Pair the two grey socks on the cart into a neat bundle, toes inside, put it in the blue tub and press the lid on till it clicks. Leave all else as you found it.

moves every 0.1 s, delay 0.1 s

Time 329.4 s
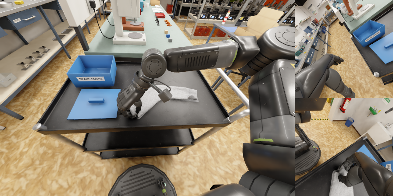C551 R488591303510599505411512457012t515530625i521557626m504559625r487559622l472557609e580528313 L385544286500600500518500402096t515513623i521396625m504393626r488393622l472396602e365542204 E484540

R504500500t500507499i500493499m500495500r500495500l500494500
R503500500t500507500i500493499m500495500r500495500l501494500
R503500500t500507499i500493498m500495500r500495500
Rt500502499m500494499r500495500
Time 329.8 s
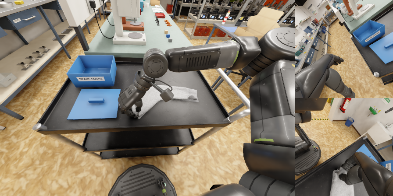C551 R489591304510599505411512457004t515534626i521553626m504554626r487553622l472550610e581528313 L385544286500600500518500402096t515513623i521396625m504393626r488393622l472396602e365542204 E484540

Ri500497499m500494499r500495500
Rt500514496i499493498m500497498
Rt503531489i498485494m501494496
Rt505545478i497477489m501490494
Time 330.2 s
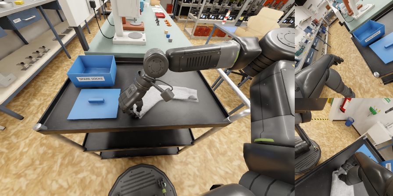C551 R490591304511599505411512457003t515533625i522552626m504551626r487547622l473549609e581528313 L385544286500600500518500402096t515513623i521396625m504393626r488393622l472396602e365542204 E484540

Rt506547473i497474486m501488493
Rm501487493
Rt506546473
R502497501i497473486
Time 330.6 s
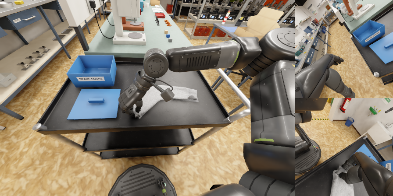C551 R490591304511599505411512457001t515536625i521552626m503552626r487547622l473549609e581528313 L385544286500600500518500402096t515513623i521396625m504393626r488393622l472396602e365542204 E484540

R504492503499500501500
R507484507499500503500
R512474512498500505500e519499492
R516467517497500506500
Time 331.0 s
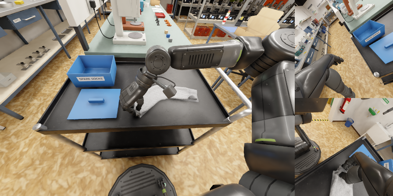C551 R491587306508600504410509457001t515536625i521553626m502552626r487547622l473549609e586529311 L385545286500600500518500402096t515513623i521396625m504393626r488393622l472396602e365542203 E484540

R519466521497499506500
R521469526497497506500
R525473531497496505500
R530481532498495504500e512507495
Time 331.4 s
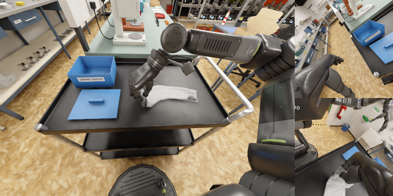C551 R499574316499600500411499454001t515537625i521553626m502552626r487547622l473549609e594532308 L385545286500600500518500402096t515513623i521396625m504393626r488393622l472396602e365542204 E484540

R534489531498493504500e512508495
R537498528498493503500e512510495
R540509524498493503500e513514495
R538516519498494503500e513513494
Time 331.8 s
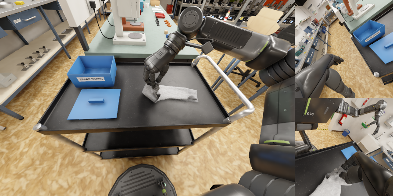C551 R513571329494600496416492446001t516537625i521553626m502552626r487547622l473549609e599536305 L385545286500600500518500402096t515513623i521396625m504393626r488393622l472396602e365542203 E484540

R534522515499496502500e511513495
R527522512500498500500
R522524510
R517521508
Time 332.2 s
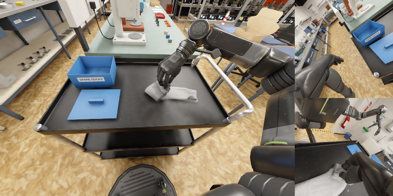C551 R526580335491599494419489442001t516537625i521553626m502552626r487547622l473549609e604542303 L385545286500600500518500402096t515513623i521396625m504393626r488393622l472396602e364542203 E484540

R512516505500500500500
R508508502
R504503500
hold
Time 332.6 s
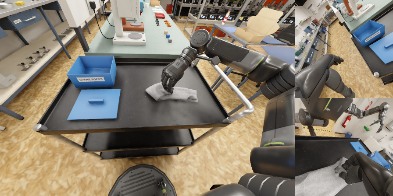C551 R531586337491599494419489442001t516537625i521553626m502552626r487547622l473549609e605544302 L385545286500600500518500402096t515513623i521396625m504393626r488393622l472396602e364542203 E484540

hold
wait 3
R499499499
hold
hold
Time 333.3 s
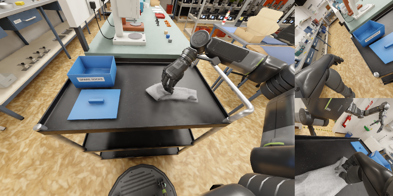C551 R530586337491599494419489442001t516537625i521553626m502552626r487547622l473549609e605544303 L385545286500600500518500402096t515513623i521396625m504393626r488393622l472396602e364542203 E484540

hold
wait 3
R501497500t506543475i497473486m503488493l499501500
R501495500t503529486i498485493m502497496r499508501l498508501
R501494499t500501498i499506499m501512500r499521502l497517501
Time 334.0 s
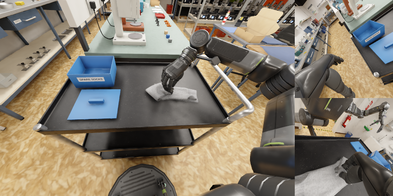C551 R530585337491599494419489442001t516537625i521553626m503553626r487548622l472550610e605544303 L385545286500600500518500402096t515513623i521396625m504393626r488393622l472396602e364542203 E484540

R500495499t499483500i500519499m501521500r500521500l500523500
R500495499t500479500i501520499m501519499r500519499l501517499
R500496499t500480501i501518499r501511498
R501497499t500492500i500507500m500504500l501507499
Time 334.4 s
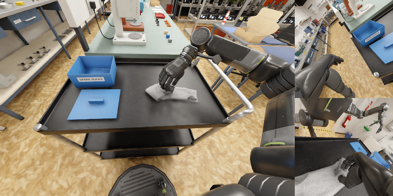C551 R530584337491599494419489442039t515520624i521574625m504574625r487572622l472572610e605543303 L385545286500600500518500402096t515513623i521396625m504393626r488393622l472396602e364542203 E484540

Rt500499500i500501500
hold
hold
Ri500499500
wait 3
R506496502t500497500i500504500m500503500r500504500l500503500
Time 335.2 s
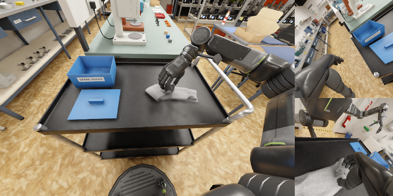C551 R530584337491599494419489442041t515519624i521574625m504575625r487575621l472577609e605543303 L385545286500600500518500402096t515513623i521396625m504393626r488393622l472396602e364542203 E484540

R510491504501501500500t500491500i500509500m500509500r500509500l500509500
R511482504502504498500t500486500i500514500m500514500r500514500l500513500
R509475502502507497500t500487500i500512500m500512500r500512500l500511499
R507475498503510496500e508487491
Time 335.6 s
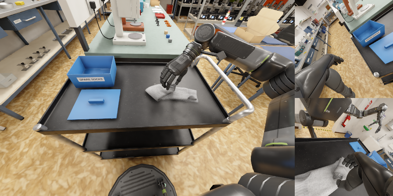C551 R534579339493600496417492445061t515509624i521585626m504586626r487586621l472589609e606541301 L385545286500600500518500402096t515513623i521396625m504393626r488393622l472396602e364542203 E484540

R508480494503514497500l501502499
R516489493501516499500l500503499
R525497494500517501500
R530502495499517503500
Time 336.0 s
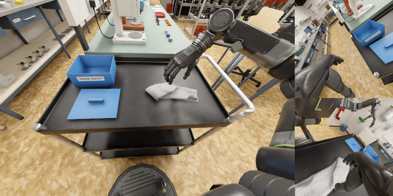C551 R539572337496600499407496463072t515503624i521590625m504590626r487590621l473591609e615539292 L385544286500600500518500402096t515513623i521396625m504393626r488393622l472396602e365542203 E484540

R531504494499517503500
R532505494499517503500
R531504494499517503500
R530503495499517503500
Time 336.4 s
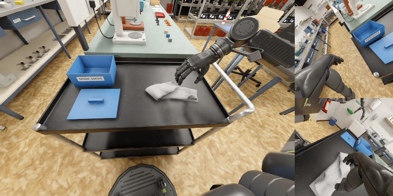C551 R552574335491600500401491488072t515503624i521590625m504590626r487590621l472592608e625545279 L385544286500600500518500402096t515513623i521396625m504393626r488393622l472396602e364542204 E484540

R527503495500516502500
R521502496500512501500
R514501497500507501500
R507500498499503501500
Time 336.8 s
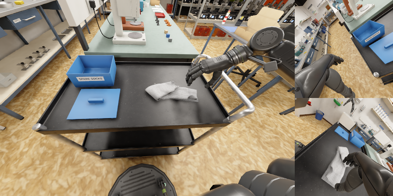C551 R562575334488599502401488508072t515503624i521590625m504590626r487590621l472592608e629549269 L385544286500600500518500402096t515513623i521396625m504393626r488393622l472396602e364542204 E484540

R502500499
hold
hold
hold
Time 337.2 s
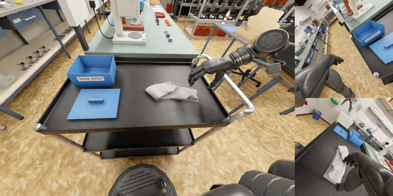C551 R563575333488599501401488510072t515503624i521590625m504590626r487590621l472592608e630549269 L385544286500600500518500402096t515513623i521396625m504393626r488393622l472396602e364542204 E484540

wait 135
R496499501501498500500t500499500i500502500m500502500r500502500l500501499
R491498503501494500500t500496500i500504500m500504500r500504500l500503499
R483498507500489500500i500504500r500504500
R477497509500485500500e486487530
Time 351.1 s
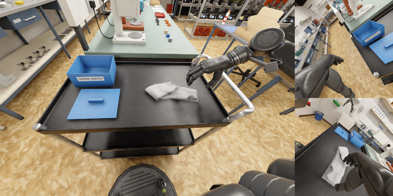C551 R559575335487599500401487501078t515500624i521593626m504593626r487594621l473594608e627547274 L385544286500600500518500402096t515513623i521396625m504393626r488393622l472396602e364542204 E484540

R473497511500483500500
R472497511500482500500
R472498511500481500500
R472497511501481500500
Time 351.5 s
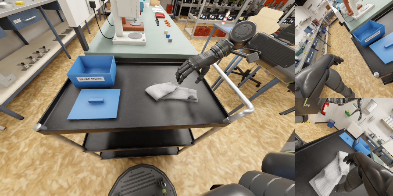C551 R548574340488599497404488475080t515499624i521594626m504594626r487595621l472595607e618543288 L385545286500600500518500402096t515513623i521396625m504393626r488393622l472396602e364542204 E484540

R473497510501482500500
R475497509500484500500
R481497507500488500500e477492520
R488498504501492500500
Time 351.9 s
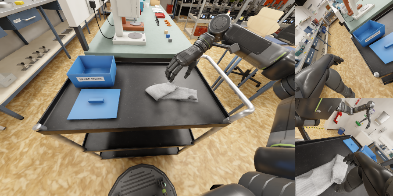C551 R538574344489599494412488454080t515499624i521594626m504594626r487595621l472595607e607540300 L385545286500600500518500402096t515513623i521396625m504393626r488393622l472396602e365542203 E484540

R495498501501496500500
R499499500
hold
hold
hold
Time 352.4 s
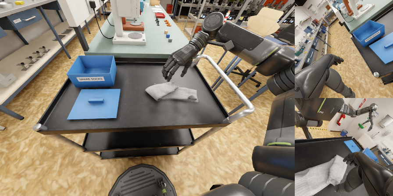C551 R536574344489599495414488451080t515499624i521594626m504594626r487595621l472595607e605539302 L385545286500600500518500402096t515513623i521396625m504393626r488393622l472396602e364542203 E484540

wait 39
R501504499t500504500i500498500m500497500r500497500l500498501
R501509499t500506500i500496500m500495500r500494500l500496502
R502516500t500506500i500496500
R502521500499499500500t500506500i500495500m500495500r500494500l500496501
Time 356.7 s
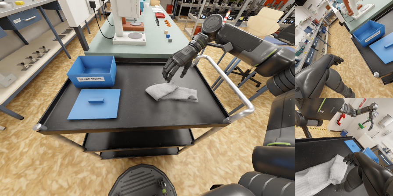C551 R536576344489599495414488451072t515503624i521591625m504590625r487591621l472592608e606541301 L385545286500600500518500402096t515513623i521396625m504393626r488393622l472396602e365542203 E484540

R501524500t500505500i500495500m500495500r500495500l500494501
R500523500t500505500i500495500m500495500r500495500l500494501
R500517499t500505500i500495500m500495500r500495500l500494500
R499510498t500505500i500495500m500495500r500495500l500495500
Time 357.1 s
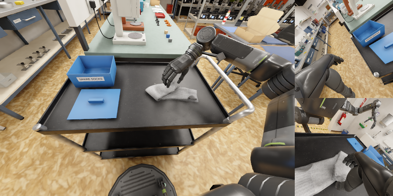C551 R536586345489599493414488450061t515509624i521585625m504585626r487584621l472586609e606544302 L385545286500600500518500402096t515513623i521396625m504393626r488393622l472396602e364542203 E484540

R498504497t500504500i500495500m500495500r500495500l500496500
R498501498t500504500i500495500m500495500r500495500l500495500
R498499498t500504500i500495500m500494500r500495500l500495500
R498499498t500504500i500495500m500495500r500495500l500496500
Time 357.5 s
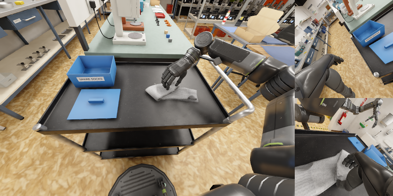C551 R535588344489599493414488450050t515514624i521579625m504578626r487578621l472579609e606545302 L385545286500600500518500402096t515513623i521396625m504393626r488393622l472396602e364542203 E484540

R498499497t500504500i500495500m500494500r500495500l500495500
R497500497t500504500i500495500m500494500r500495500l500495500
R497499497t500504500i500495500m500494500r500495500l500495500
R498499498t500504500i500495500m500494500r500495500l500495500
